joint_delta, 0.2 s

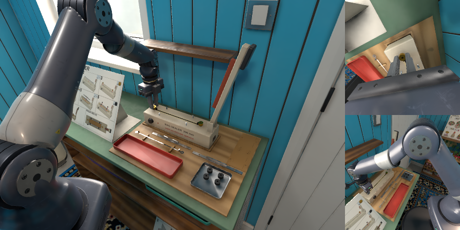R joints 19 60 62 0 58 -67, 598 -188 104, 0 0 -100, 74 -67 0, 19. Torso joints 584. Base. Camera -168 -311 600, 81 4 -59, 1 -100 -6

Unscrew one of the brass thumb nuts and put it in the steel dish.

R500500501500499220492 B500500500
